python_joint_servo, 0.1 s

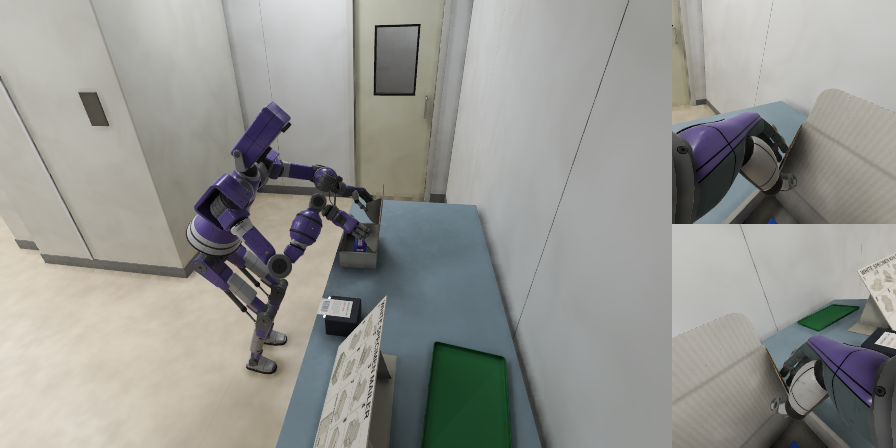R joints 75 22 -42 120 2 -99 112, 599 -73 184, 61 46 -65, 61 -80 0, 31, tips 15 26 124, 21 75 125, 4 68 125, -13 69 122. L joints 91 39 -62 122 16 -97 134, 594 107 184, 63 -42 -65, -56 -83 0, 31, tips 14 -26 124, 21 -75 125, 4 -68 125, -12 -69 122. Torso joints 383. Base. Camera 738 -1290 995, -18 82 -54, 98 18 -4
right.servo_j([1.305, 0.388, -0.725, 2.086, 0.040, -1.726, 1.961])
right.gripper.move(0.031)
right.move_thumb(0.015, 0.026, 0.124)
right.move_index(0.021, 0.075, 0.125)
right.move_middle(0.004, 0.068, 0.125)
right.move_ring(-0.013, 0.069, 0.122)
left.servo_j([1.593, 0.674, -1.077, 2.130, 0.287, -1.690, 2.344])
left.gripper.move(0.031)
left.move_thumb(0.014, -0.026, 0.124)
left.move_index(0.021, -0.075, 0.125)
left.move_middle(0.004, -0.068, 0.125)
left.move_ring(-0.012, -0.069, 0.122)
torso.move(0.383)
base.move(0.000, 0.000, 0.000)

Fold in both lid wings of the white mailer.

right.servo_j([1.314, 0.391, -0.715, 2.083, 0.085, -1.715, 1.926])
right.gripper.move(0.039)
right.move_thumb(0.015, 0.020, 0.124)
right.move_index(0.021, 0.077, 0.125)
right.move_middle(0.004, 0.073, 0.125)
right.move_ring(-0.013, 0.074, 0.122)
left.servo_j([1.598, 0.679, -1.072, 2.131, 0.313, -1.661, 2.311])
left.gripper.move(0.039)
left.move_thumb(0.015, -0.021, 0.124)
left.move_index(0.022, -0.076, 0.124)
left.move_middle(0.004, -0.073, 0.124)
left.move_ring(-0.012, -0.073, 0.122)
